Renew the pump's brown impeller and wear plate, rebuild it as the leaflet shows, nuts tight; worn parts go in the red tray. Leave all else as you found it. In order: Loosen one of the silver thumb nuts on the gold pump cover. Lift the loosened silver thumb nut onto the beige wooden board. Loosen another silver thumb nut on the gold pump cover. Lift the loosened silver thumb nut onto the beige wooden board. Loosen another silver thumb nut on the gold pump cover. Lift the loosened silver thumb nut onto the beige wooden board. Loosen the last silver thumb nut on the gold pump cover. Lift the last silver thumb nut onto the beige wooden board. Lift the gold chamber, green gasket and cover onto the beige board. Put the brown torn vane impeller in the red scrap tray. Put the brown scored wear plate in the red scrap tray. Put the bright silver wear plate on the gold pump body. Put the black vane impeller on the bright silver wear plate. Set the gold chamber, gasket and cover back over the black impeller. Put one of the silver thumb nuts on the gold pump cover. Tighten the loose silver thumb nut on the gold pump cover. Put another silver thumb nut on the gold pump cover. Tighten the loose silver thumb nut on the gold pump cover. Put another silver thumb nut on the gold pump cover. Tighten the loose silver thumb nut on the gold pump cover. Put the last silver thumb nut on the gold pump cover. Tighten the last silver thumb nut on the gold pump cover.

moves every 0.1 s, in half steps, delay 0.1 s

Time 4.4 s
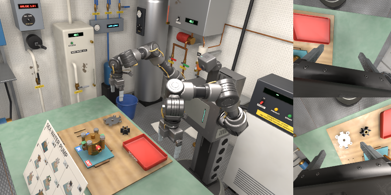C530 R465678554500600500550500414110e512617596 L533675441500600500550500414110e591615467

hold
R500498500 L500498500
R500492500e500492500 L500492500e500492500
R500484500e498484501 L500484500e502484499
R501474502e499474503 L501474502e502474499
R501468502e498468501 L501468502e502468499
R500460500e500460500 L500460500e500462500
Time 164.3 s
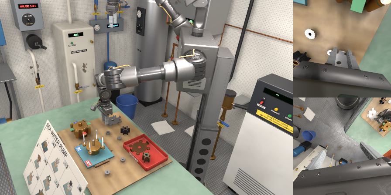C530 R450593641500600500490500400110e513533647 L448720541500600500441500580031e470619493

L500508500
L500504500500500500500
hold
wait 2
L500498500
L500484500
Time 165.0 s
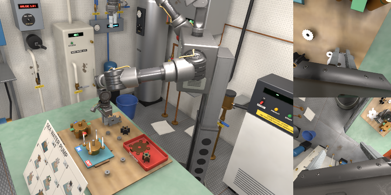C530 R450593641500600500490500400110e513533647 L448721541500600500441500581020e470620493

L500468500
L500452500
L502442499
L498438489
L495436473
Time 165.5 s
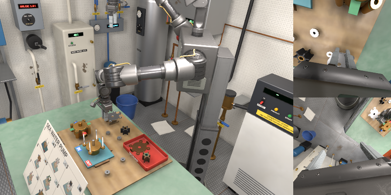C530 R450593641500600500490500400110e513533647 L448710540499600500441499581020e469613490

L489436448
L483436424e508448434
L479440402e519448422
L476444387e527456415
L475450381e531460414
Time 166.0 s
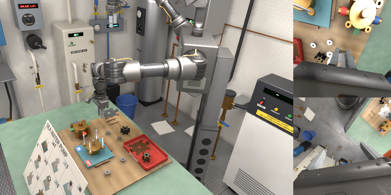C530 R450593641500600500490500400110e513533647 L443694520500600500441500581020e473601473

L474460384
L474468384
L474478384
L473486382
L474492384
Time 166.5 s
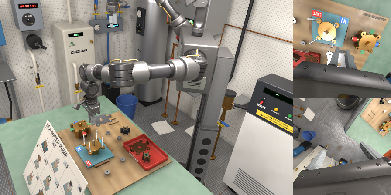C530 R450593641500600500490500400110e513533647 L436687491500600500441500581020e481596456

L478498393
L480500408
L487502435
L491504459
L497506483
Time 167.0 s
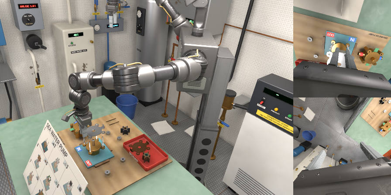C530 R450593641500600500490500400110e513533647 L432688470500600501441499581020e485596449

L500508496
L500506500
L501504502
hold
hold
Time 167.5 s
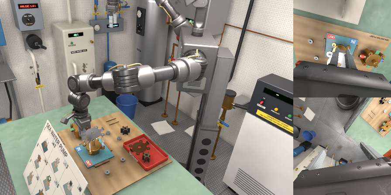C530 R450593641500600500490500400110e513533647 L432689470500600500441500581020e485597449

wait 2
L501508502501502497500
L499518503
L499524503
L500524500e496506505
L502536499
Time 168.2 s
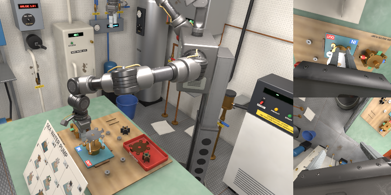C530 R450593641500600500490500400110e513533647 L432694470501600500441500581020e484599451

L501548502
L501556502
L500554500
L500544500
L500530500
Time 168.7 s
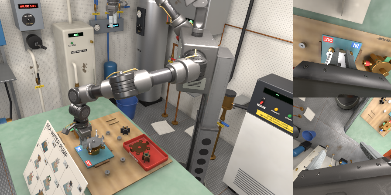C530 R450593641500600500490500400110e513533647 L432707470501600500441500581020e482607453

L501518502
L501510502
hold
hold
hold
L502502499498500501511
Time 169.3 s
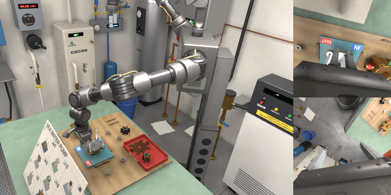C530 R450593641500600500490500400110e513533647 L432709470501600501441500581020e482609454

hold
hold
hold
L501488502
L501470502
L500450500
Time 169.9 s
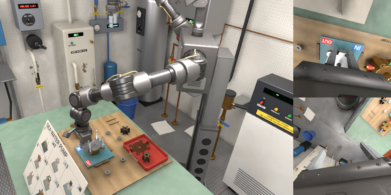C530 R450593641500600500490500400110e513533647 L432708470500600500442500581031e482607453

L500436500
L500430500
L500430500
L505438504502500499535
L513450513
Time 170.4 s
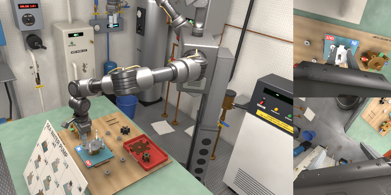C530 R450593641500600500490500400110e513533647 L432692470500600500441500581031e485598450

L527464528
L544478548499500498500e510478489
L559490567
L573502582
L578516586
